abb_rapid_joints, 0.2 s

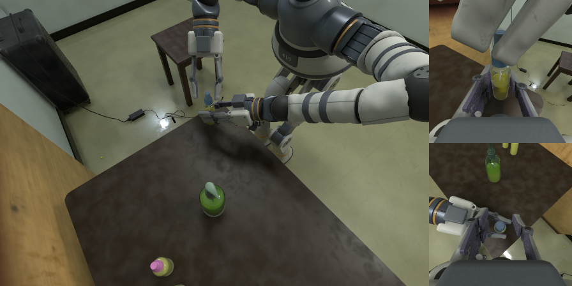R joints 134 28 96 110 88 67 -142, 454 34 186, 40 47 -79, 75 -66 -1, 48. L joints 152 42 35 131 -33 24 -44, 452 28 95, 53 -76 -37, -82 -57 0, 31. Torso joints 350. Camera 668 406 632, -26 -44 -86, -81 59 -5
T_ROB_R: MoveAbsJ [134.3,28.4,96.4,109.8,87.9,67.2,-141.6], vmax, fine, tool0;
T_ROB_R: g_MoveTo 48.4;
T_ROB_L: MoveAbsJ [151.8,41.8,35.3,131.5,-33.0,24.4,-44.1], vmax, fine, tool0;
T_ROB_L: g_MoveTo 31.2;
Set_torso [349.5];

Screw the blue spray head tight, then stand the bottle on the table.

T_ROB_R: MoveAbsJ [138.2,15.0,93.9,88.9,103.0,83.7,-152.3], vmax, fine, tool0;
T_ROB_L: MoveAbsJ [151.8,41.9,35.3,131.4,-33.1,24.2,-44.1], vmax, fine, tool0;
T_ROB_L: g_MoveTo 20.1;
